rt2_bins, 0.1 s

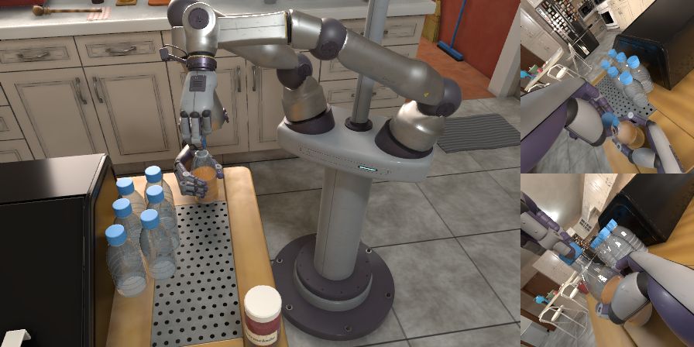R 499 -229 893, 32 94 -9, 95 -32 0, 35, tips 16 25 136, 25 78 137, 6 75 138, -14 80 133. L 494 -257 997, 0 1 -100, -91 -41 0, 23, tips 17 -31 137, 24 -71 138, 6 -71 138, -11 -28 71. Camera 1101 208 1491, -70 -35 -62, -44 90 -1

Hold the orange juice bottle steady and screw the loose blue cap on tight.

0 128 128 128 128 128 128 206 128 128 128 128 128 128 128 128 128 128 128 128 128 128 128 128 128 128 234 128 128 128 128 128 128 128 128 128 128 128 128
